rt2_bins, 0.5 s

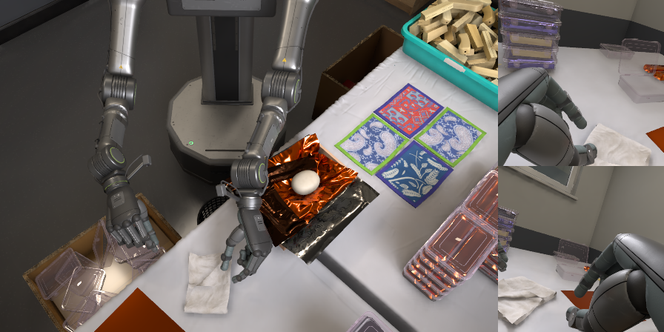R 912 -155 829, 53 48 -70, 76 10 64, 5, tips 18 38 147, 19 72 148, 7 52 87, -12 48 77, -25 47 70. L 978 43 815, 53 -49 -69, -74 -66 -9, 12, tips 18 -35 148, 18 -77 150, 8 -52 88, -12 -48 79, -25 -46 71. Camera 1337 61 1842, -55 2 -84, 1 100 2

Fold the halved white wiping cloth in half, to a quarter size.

0 128 128 128 128 128 128 235 127 123 129 127 134 129 128 128 132 128 128 131 128 127 131 134 122 108 126 133 126 229 128 128 128 128 128 128 128 128 128 128 128 128 128 128 128
